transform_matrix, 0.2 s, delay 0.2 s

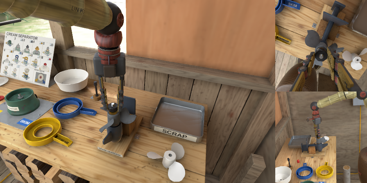R 541 -203 214, -1 0 -100, 11 -99 -1, 35. Camera 71 -291 579, 83 0 -55, 2 -100 3
matrix: 0.994 0.107 -0.010 0.541 0.107 -0.994 0.004 -0.203 -0.009 -0.005 -1.000 0.214; gripper: 0.035

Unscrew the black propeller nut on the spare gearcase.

matrix: 0.536 0.844 -0.008 0.541 0.844 -0.536 0.005 -0.203 0.000 -0.010 -1.000 0.213; gripper: 0.026
